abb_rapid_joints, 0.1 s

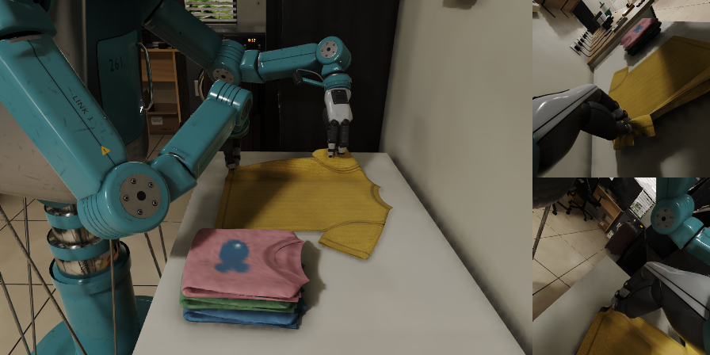R joints 36 12 -61 108 48 -67 -23, 325 97 783, 0 15 -99, -1 99 15, 0, tips 13 41 124, 21 46 124, 4 51 126. L joints 54 18 -34 72 67 -81 -55, 560 111 811, 0 0 -100, -15 99 0, 0, tips 15 -38 125, 22 -51 126, 4 -49 125. Torso joints 258. Base. Camera 421 -729 1152, -2 90 -44, 100 2 0
T_ROB_R: MoveAbsJ [35.9,12.4,-60.6,108.4,48.0,-66.8,-23.4], vmax, fine, tool0;
T_ROB_R: g_MoveTo 0.0;
T_ROB_R: Set_thumb [12.7,40.8,123.7];
T_ROB_R: Set_index [21.0,45.8,124.1];
T_ROB_R: Set_middle [3.6,51.0,125.6];
T_ROB_L: MoveAbsJ [54.4,18.1,-34.4,72.0,67.1,-81.5,-55.2], vmax, fine, tool0;
T_ROB_L: g_MoveTo 0.0;
T_ROB_L: Set_thumb [15.1,-38.3,124.8];
T_ROB_L: Set_index [22.4,-50.7,125.7];
T_ROB_L: Set_middle [3.8,-49.2,125.2];
Set_torso [258.2];
Set_base [0.0,0.0,0.0];

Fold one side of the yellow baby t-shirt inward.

T_ROB_R: MoveAbsJ [34.9,14.5,-59.5,109.9,49.9,-65.0,-25.1], vmax, fine, tool0;
T_ROB_R: Set_thumb [18.2,68.3,110.5];
T_ROB_R: Set_index [18.7,31.0,116.6];
T_ROB_R: Set_middle [4.9,39.9,119.8];
T_ROB_L: MoveAbsJ [55.4,16.5,-35.3,71.5,66.8,-82.0,-55.0], vmax, fine, tool0;
T_ROB_L: Set_thumb [18.9,-69.8,110.0];
T_ROB_L: Set_index [18.5,-30.7,115.7];
T_ROB_L: Set_middle [5.1,-39.7,120.0];
